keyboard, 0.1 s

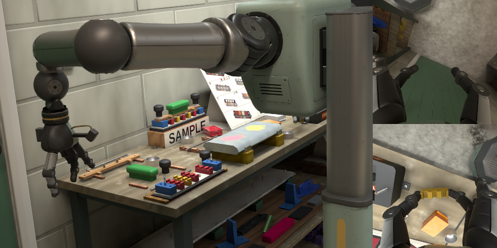R 429 525 2107, 13 99 -2, -23 1 -97, 52, tips 0 -36 145, 23 85 142, 0 33 146, -23 89 140. L -314 427 1199, 0 100 2, -29 2 -96, 69, tips 0 44 145, 23 -100 131, 0 -42 147, -23 -100 131. Base. Camera 585, -2 25 97, 100 6 0

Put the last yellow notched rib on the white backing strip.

R> a8 r8 s10 q1 x15 ring 0 -3 2 L> x1
